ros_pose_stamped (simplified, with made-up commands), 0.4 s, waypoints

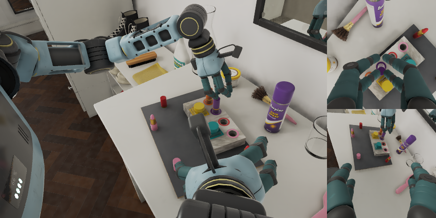R 424 -111 252, 39 64 -66, 92 -23 32, 112, tips 19 -66 131, 19 66 131, -19 66 131, -19 -66 131. L 588 181 122, 30 -27 -92, -66 -75 1, 3, tips 19 9 131, 19 -10 131, -19 -10 131, -19 12 131. Camera 305 -282 572, 16 71 -69, 95 -31 -10
right_pose: {position: {x: 0.4237, y: -0.1106, z: 0.2516}, orientation: {x: -0.680, y: -0.608, z: -0.392, w: 0.118}}
right_gripper: {position: 0.1117}
right_thumb: {thumb_x: 0.0186, thumb_y: -0.0658, thumb_z: 0.1312}
right_index: {index_x: 0.0186, index_y: 0.0657, index_z: 0.1312}
right_middle: {middle_x: -0.0186, middle_y: 0.0657, middle_z: 0.1312}
right_ring: {ring_x: -0.0186, ring_y: -0.0657, ring_z: 0.1312}
left_pose: {position: {x: 0.5878, y: 0.1812, z: 0.1219}, orientation: {x: 0.916, y: -0.344, z: 0.190, w: 0.074}}
left_gripper: {position: 0.0033}
left_thumb: {thumb_x: 0.0186, thumb_y: 0.0092, thumb_z: 0.1313}
left_index: {index_x: 0.0186, index_y: -0.0103, index_z: 0.1311}
left_middle: {middle_x: -0.0186, middle_y: -0.0099, middle_z: 0.1309}
left_ring: {ring_x: -0.0186, ring_y: 0.0121, ring_z: 0.1308}

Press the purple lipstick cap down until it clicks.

right_pose: {position: {x: 0.4239, y: -0.1106, z: 0.2515}, orientation: {x: -0.680, y: -0.609, z: -0.392, w: 0.118}}
left_pose: {position: {x: 0.5880, y: 0.1806, z: 0.1158}, orientation: {x: 0.917, y: -0.344, z: 0.190, w: 0.074}}
left_gripper: {position: 0.0003}
left_thumb: {thumb_x: 0.0186, thumb_y: 0.0047, thumb_z: 0.1313}
left_index: {index_x: 0.0186, index_y: -0.0039, index_z: 0.1311}
left_middle: {middle_x: -0.0186, middle_y: -0.0036, middle_z: 0.1310}
left_ring: {ring_x: -0.0186, ring_y: 0.0059, ring_z: 0.1308}
